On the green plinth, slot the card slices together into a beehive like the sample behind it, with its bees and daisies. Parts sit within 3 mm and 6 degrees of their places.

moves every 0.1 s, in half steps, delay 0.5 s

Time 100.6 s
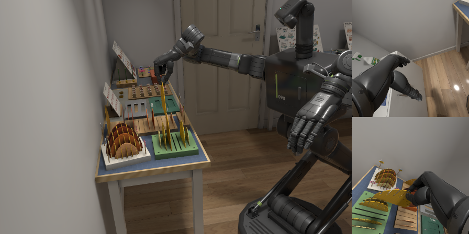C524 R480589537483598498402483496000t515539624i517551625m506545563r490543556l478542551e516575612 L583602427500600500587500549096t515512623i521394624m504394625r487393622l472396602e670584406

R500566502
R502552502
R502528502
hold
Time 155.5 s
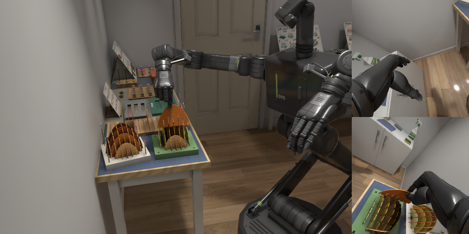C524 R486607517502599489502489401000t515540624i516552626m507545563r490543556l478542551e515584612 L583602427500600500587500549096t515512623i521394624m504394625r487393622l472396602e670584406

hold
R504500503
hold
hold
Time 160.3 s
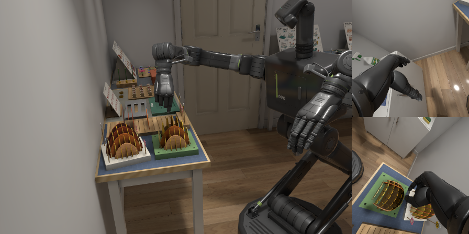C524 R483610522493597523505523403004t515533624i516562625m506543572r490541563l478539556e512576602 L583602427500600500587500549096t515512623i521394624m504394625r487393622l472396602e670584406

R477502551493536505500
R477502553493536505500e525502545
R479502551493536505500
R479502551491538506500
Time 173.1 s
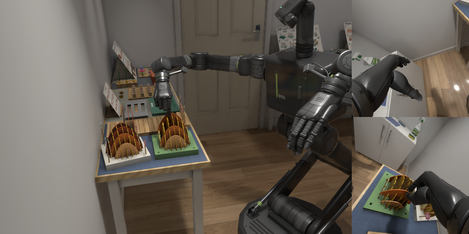C524 R483625537504599488503488401000t516541624i517553625m507545563r490543556l478542551e523589628 L583602427500600500587500549096t515512623i521394624m504394625r487393622l472396602e670584406

R502500500
hold
hold
Rt502509497i501491497
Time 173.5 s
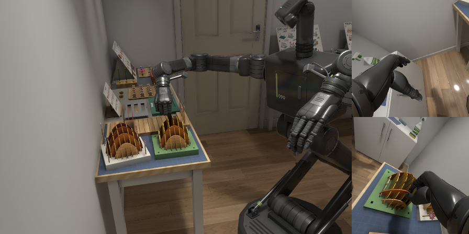C524 R483629537504599488503488401000t516541624i517553625m507545563r490543556l478542551e523590628 L583602427500600500587500549096t515512623i521394624m504394625r487393622l472396602e670584406

R502500500t501503499i501497499
Rt500499500i500501500
R502498500t500499500i500501500
R500490502t500498500i499502500
R500480502t500498500i499502500e498488500
R502456500t500495500i499506500m500500502r500499501l500499501e496482497
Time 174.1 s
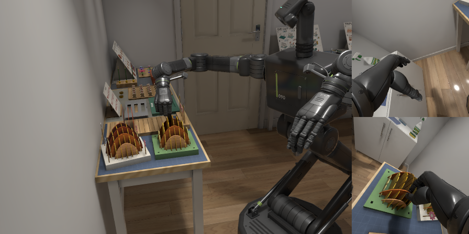C524 R483630537504599488503488401000t516541624i517553625m507545563r490543556l478542551e523591628 L583602427500600500587500549096t515512623i521394624m504394625r487393622l472396602e670584406

R502430500t500496500m500501504r500500503e497478495
R495408505498506500500m500499505r500499504l501498505e499474496
R487404514498514500500m500498507r500498507l501499504e500472498
R477422524500524502500t500499500l501498504
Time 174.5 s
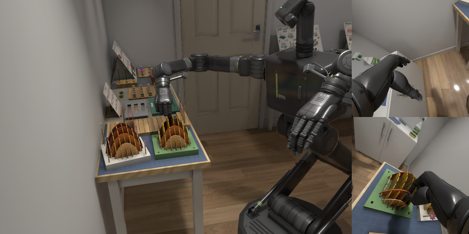C524 R483630537504599488503488401000t515538624i516554626m507545563r490543556l478542551e523590628 L583602427500600500587500549096t515512623i521394624m504394625r487393622l472396602e670584406

R470446531499532504500m499499505r500499504l501499503
R465466537497536504500r500500502
R465478537497536504500m500500502r500500502l500500502
R465488537497536504500
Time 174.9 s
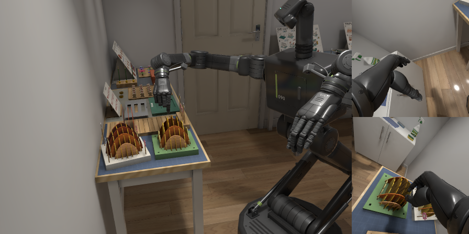C524 R482617537503599488502487401004t515534624i516560626m507545567r490542559l478540553e523586628 L583602427500600500587500549096t515512623i521394624m504394625r487393622l472396602e670584406

R466492535497538504500l500500501
R463498536497538504500l500500501
R466500535497536506500
R465504537497538506500
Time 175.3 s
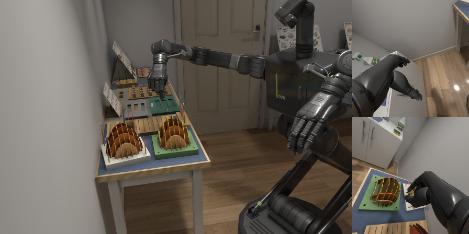C524 R476605543499599486481486403003t515534624i515560626m506543573r490540565l479539558e525583631 L583602427500600500587500549096t515512623i521394624m504394625r487393622l472396602e670584406

R466504535497538504500
R463504536497538504500
R466504535499536504500
R466504535499538504500
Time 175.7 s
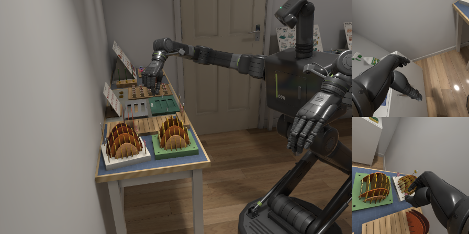C524 R468603551493599485456484412004t515533624i515560626m507543574r490540566l478539559e529583635 L583602427500600500587500549096t515512623i521394624m504394625r487393622l472396602e670584406

R466504535497538504500
R464504534497538504500
R464506534497538504500e502496502
R464508532499538506500e500494500
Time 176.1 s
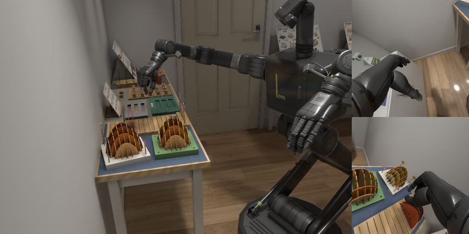C524 R460604558486598486435480427004t515533624i515560626m507543574r490540566l478539559e532584638 L583602427500600500587500549096t515512623i521394624m504394625r487393622l472396602e670584406

R466512535499538506500
R466518533497536504500
R464526534497536504500
R466544531497534504500
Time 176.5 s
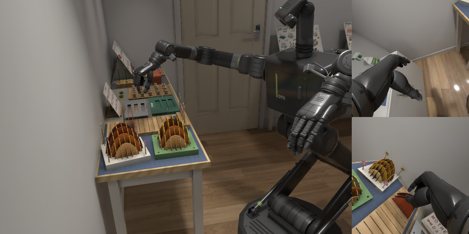C524 R452605566481598489418478448004t515533624i515560626m507543574r490540566l478539559e533585639 L583602427500600500587500549096t515512623i521394624m504394625r487393622l472396602e670584406

R471558527499532504500
R482560519500520502500
R492550509500510502500
R500528502
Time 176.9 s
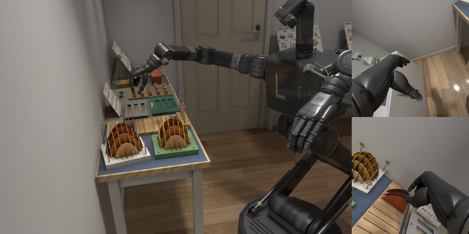C524 R444608573475597493407474472004t515533624i515560626m507543574r490540566l478539559e532584639 L583602427500600500587500549096t515512623i521394624m504394625r487393622l472396602e670584406

hold
hold
hold
hold
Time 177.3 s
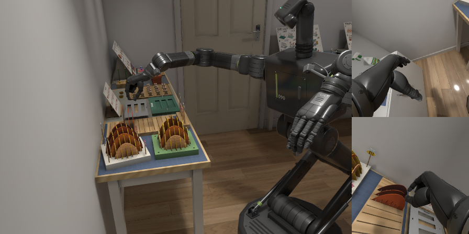C524 R438619578473596497404472492004t515533624i515560626m507543574r490540566l478539559e531586637 L583602427500600500587500549096t515512623i521394624m504394625r487393622l472396602e670584406

hold
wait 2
R499504518500500510500
R494512533499500518500
R495524542499502518500
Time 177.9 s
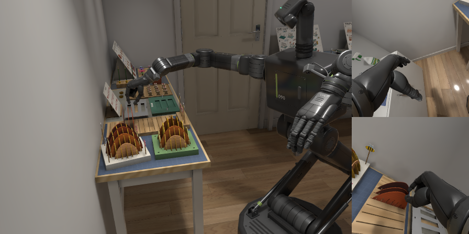C524 R437623579472596498404472494004t515533624i515560626m507543574r490540566l478539559e531587638 L583602427500600500587500549096t515512623i521394624m504394625r487393622l472396602e670584406

R496532536499502516500
R497542526
R499546518
R498546510
R499544506
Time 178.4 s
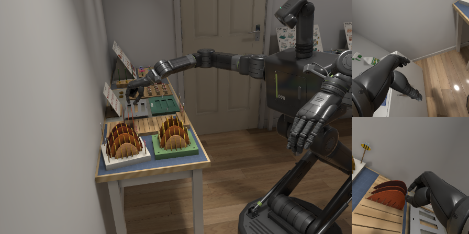C524 R436625583465593497407464494004t515533624i515560626m507543574r490540566l478539559e533588640 L583602427500600500587500549096t515512623i521394624m504394625r487393622l472396602e670584406

R502534500
R503522496
R504498490
R503478484
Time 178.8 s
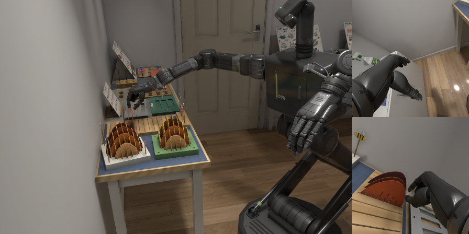C524 R435634588459591498409459495004t515533624i515560626m507543574r490540566l478539559e536590643 L583602427500600500587500549096t515512623i521394624m504394625r487393622l472396602e670584406

R505468481
R506468479
R506468477
R504470476
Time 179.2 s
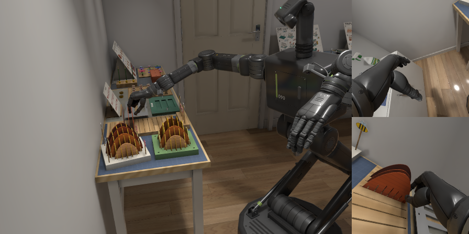C524 R435641588460591498409460495004t515533624i515560626m507543574r490540566l478539559e536592642 L583602427500600500587500549096t515512623i521394624m504394625r487393622l472396602e670584406

R504474474e491490492
R506478475
R505484483
hold
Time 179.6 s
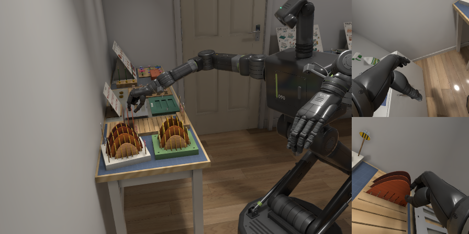C524 R436635584459591498409459495004t515533624i515560626m507543574r490540566l478539559e535591642 L583602427500600500587500549096t515512623i521394624m504394625r487393622l472396602e670584406

hold
hold
Rt500504500i501494500
hold
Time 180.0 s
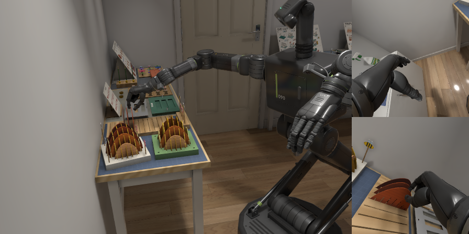C524 R437630579459591498409459495004t515533624i515560626m507543574r490540566l478539559e533590640 L583602427500600500587500549096t515512623i521394624m504394625r487393622l472396602e670584406

Rt500504500i501493500
Rt500504500i501494499
Rt500504500
Rt500500499
Rt501505498i501493498m500500499r500500499l501501499
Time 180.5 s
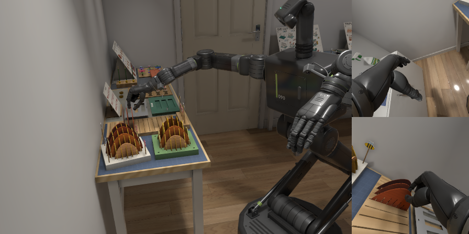C524 R437630579460591498409459495000t515535624i516558626m507543574r490540566l478539559e533590640 L583602427500600500587500549096t515512623i521394624m504394625r487393622l472396602e670584406

Rt501510496i502488496m500500497r500500497l501501498
Rt501513496i502487495l501501497
Rm500500497r500500497
R500496500501500494500m500500497r500500497l501500498
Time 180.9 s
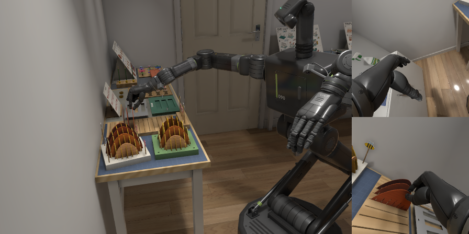C524 R437630579460591498409459495000t515538625i517553626m507543574r490540566l478539559e533590640 L583602427500600500587500549096t515512623i521394624m504394625r487393622l472396602e670584406

R498490500501500482500m500500497r500500497l500500498
R494486499501498474500m500500497r500500497l500500498
R494484499501498470500
R496482499501500470500m500500497r500501497l500501498
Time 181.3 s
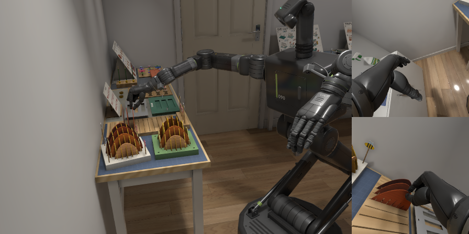C524 R437630579460591498409460495000t515538624i517551625m507543571r490540563l479540557e533590640 L583602427500600500587500549096t515512623i521394624m504394625r487393622l472396602e670584406

R498476498503500474500
R500470498501500482500
R500464500m500501498r500501498l500501498
R502468500500500498500
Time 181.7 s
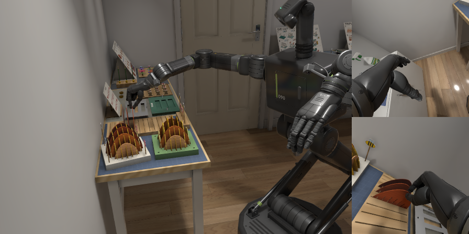C524 R436629579473596498404472494000t515539624i517551625m507543567r490540560l479540554e531588638 L583602427500600500587500549096t515512623i521394624m504394625r487393622l472396602e670584406

R502482502
Rt503512496m500501499r499502499
hold
hold
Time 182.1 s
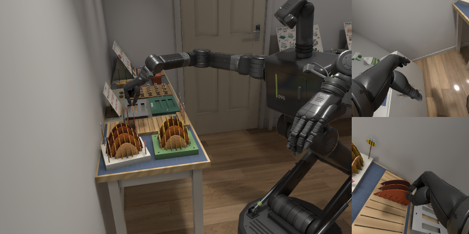C524 R436624579489599499401489494000t515539624i517551625m507543565r490541558l478541553e527586633 L583602427500600500587500549096t515512623i521394624m504394625r487393622l472396602e670584406

R517484483500488500500
R531468465500474500500
R540456454500466502500
R545454451500462500500e507486507
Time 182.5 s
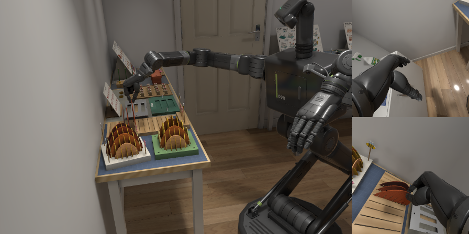C524 R436621579489599499401489493000t515539624i517551625m507545563r490543556l478542551e526585632 L583602427500600500587500549096t515512623i521394624m504394625r487393622l472396602e670584406

R545454449498460500500
R545452449498460500500
R545454449498460500500
R546454447500460500500
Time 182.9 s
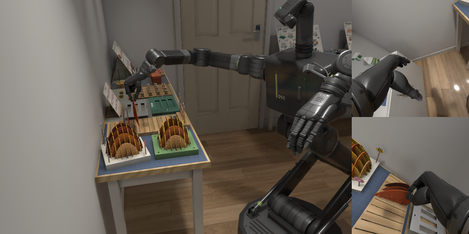C524 R440617574489599498402489482000t515539624i517551625m507545563r489543556l478542551e527585633 L583602427500600500587500549096t515512623i521394624m504394625r487393622l472396602e670584406

R545454449500460500500
R545452449498460500500
R545454449498462500500
R545454449498462500500
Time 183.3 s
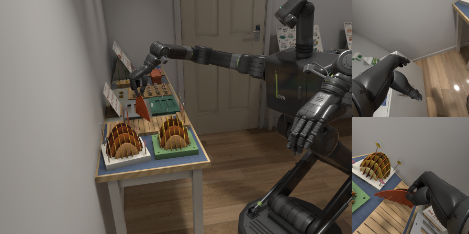C524 R449608564490599494411489455000t515539624i517551625m507545563r489543556l478542551e528582634 L583602427500600500587500549096t515512623i521394624m504394625r487393622l472396602e670584406

R545452449498460500500e487480480
R543452449498460500500t504513495i502490496
R543454449500460502500
R546458447500460500500
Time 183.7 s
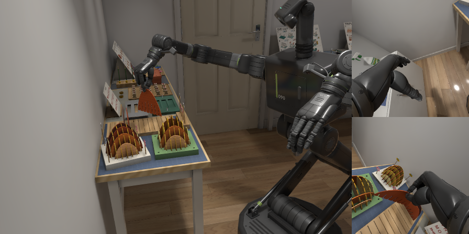C524 R459599553492599491428488432000t515539624i517551625m507545563r489543556l478542551e526580631 L583602427500600500587500549096t515512623i521394624m504394625r487393622l472396602e670584406

R545460449498460500500
R545466449498460500500
R545478451500462500500
R543490449500462500500e485492467
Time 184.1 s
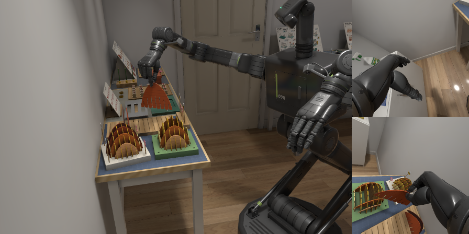C524 R468589542494599489450487414000t515539624i517551625m507545563r489543556l478542551e523577627 L583602427500600500587500549096t515512623i521394624m504394625r487393622l472396602e670584406

R538516456498466500500
R530540467498472500500
R520554481498484500500
R509552495500494500500
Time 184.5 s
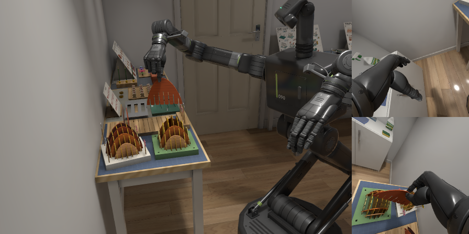C524 R477582531497599487477487404000t516540623i518551626m507545563r489543556l478542551e519574619 L583602427500600500587500549096t515512623i521394624m504394625r487393622l472396602e670584406

R504532503
hold
hold
hold
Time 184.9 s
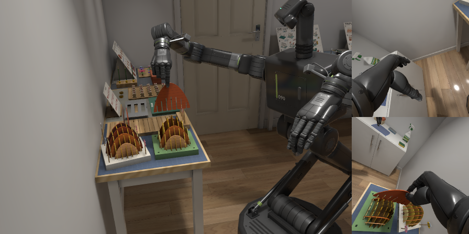C524 R485587522500599486499486401000t516540623i518551626m507545563r489543556l478542551e516575613 L583602427500600500587500549096t515512623i521394624m504394625r487393622l472396602e670584406

hold
hold
hold
hold
Rt504511496i501488496
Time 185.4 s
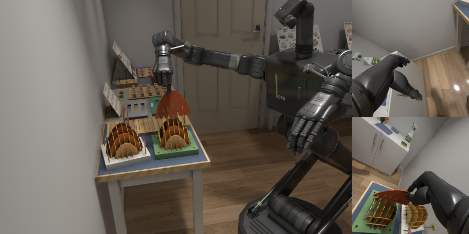C524 R485593522501599486500486401000t516540623i518551626m507545563r489543556l478542551e516578615 L583602427500600500587500549096t515512623i521394624m504394625r487393622l472396602e670584406

hold
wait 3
R501500504496498501500
R501502506494498501500
hold
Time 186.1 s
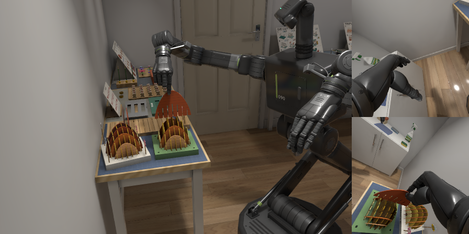C524 R485593522501599486500486401000t516539624i518551626m507545563r489543556l478542551e516578615 L583602427500600500587500549096t515512623i521394624m504394625r487393622l472396602e670584406

R500502502498500502500
R502516500
R502534500
R502542502
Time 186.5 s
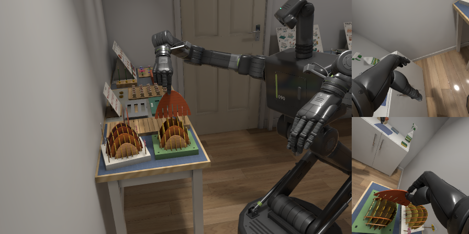C524 R485593522500599485501485401000t516539624i517550625m507545563r489543556l478542551e516579615 L583602427500600500587500549096t515512623i521394624m504394625r487393622l472396602e670584406

R502542502
R502542502e506512513
R502540500
R502528500
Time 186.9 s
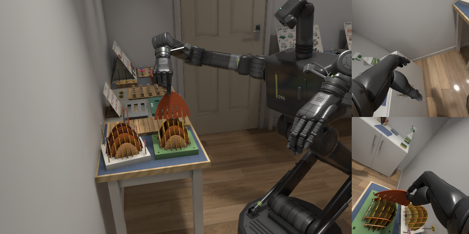C524 R485595522500599483501483401000t516539624i517550625m507545563r489543556l478542551e517580616 L583602427500600500587500549096t515512623i521394624m504394625r487393622l472396602e670584406

R502514502
R502504502
hold
hold
